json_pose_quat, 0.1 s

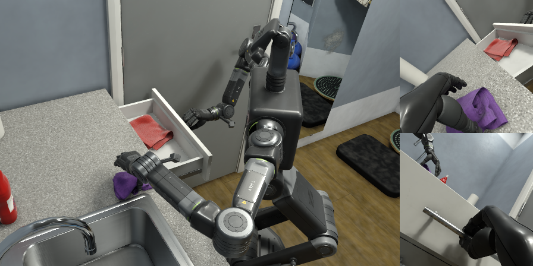R 326 -215 793, 63 52 -58, 45 37 82, 0, tips 15 39 123, 20 46 123, 4 45 121, -12 46 121, -28 53 110. L 438 252 950, 13 -16 -98, -59 78 -21, 91, tips 15 4 125, 21 -101 126, 4 -103 126, -13 -102 122, -27 -98 106. Base. Camera 189 1159 1920, 4 -77 -64, -99 -13 9
{"right": {"position": [0.326, -0.215, 0.793], "rotation": [0.198, 0.380, 0.802, 0.416], "gripper": 0.000, "thumb": [0.015, 0.039, 0.123], "index": [0.020, 0.046, 0.123], "middle": [0.004, 0.045, 0.121], "ring": [-0.012, 0.046, 0.121], "little": [-0.028, 0.053, 0.110]}, "left": {"position": [0.438, 0.252, 0.950], "rotation": [0.034, -0.316, 0.943, -0.098], "gripper": 0.091, "thumb": [0.015, 0.004, 0.125], "index": [0.021, -0.101, 0.126], "middle": [0.004, -0.103, 0.126], "ring": [-0.013, -0.102, 0.122], "little": [-0.027, -0.098, 0.106]}, "base": [0.000, 0.000, 0.000]}

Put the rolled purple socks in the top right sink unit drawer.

{"right": {"position": [0.327, -0.215, 0.800], "rotation": [0.198, 0.384, 0.799, 0.419], "thumb": [0.021, 0.078, 0.100], "index": [0.019, 0.030, 0.113], "middle": [0.005, 0.043, 0.119], "ring": [-0.011, 0.044, 0.120], "little": [-0.026, 0.048, 0.108]}, "left": {"position": [0.438, 0.252, 0.937], "rotation": [0.034, -0.321, 0.941, -0.098], "gripper": 0.089, "thumb": [0.015, 0.000, 0.126], "index": [0.021, -0.099, 0.127], "ring": [-0.013, -0.099, 0.122], "little": [-0.028, -0.099, 0.106]}}
